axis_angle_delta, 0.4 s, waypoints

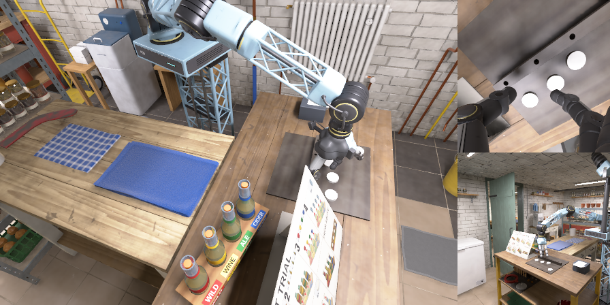R 174 878 94, -1 -1 -100, -95 32 0, 56, tips 0 -41 176, 30 125 157, 0 38 178, -30 124 157. Base. Camera 742 1009 776, -47 -48 -74, -65 76 -8

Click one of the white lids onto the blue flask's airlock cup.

position: -4.5 2.2 -3.7; rotation: 0.95 -0.32 0.00 0.6; gripper: 5.6; thumb: 0.0 0.0 0.0; index: 0.0 0.0 0.0; middle: 0.0 0.1 0.0; ring: 0.0 0.0 0.0
base: 0.0 0.0 0.0
